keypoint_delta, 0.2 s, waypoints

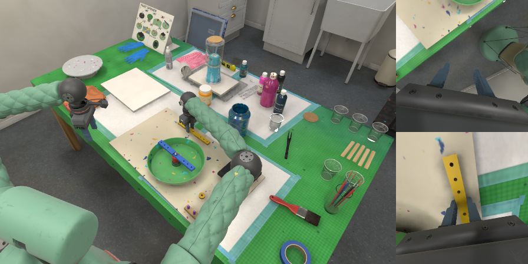R -49 1034 1024, 0 100 0, 70 0 72, 23. L -432 744 719, 1 100 0, 0 0 -100, 57. Base. Camera 1061, 0 72 69, 100 0 0

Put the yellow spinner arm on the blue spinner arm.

R500486499507500509492500493 L500500500500500500500500500 B500500500
